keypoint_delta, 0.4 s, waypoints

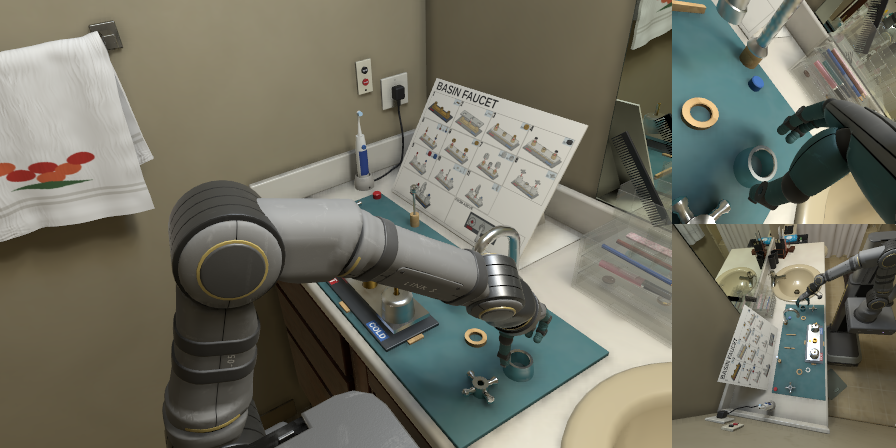R 210 567 500, -1 100 0, 78 1 63, 58, tips 13 4 104, 20 75 105, 6 75 106. Base. Camera 630, -6 54 84, 99 11 0

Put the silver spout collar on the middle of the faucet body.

R503502498504501503497500497t500503500i500497500m500497500 B500500500
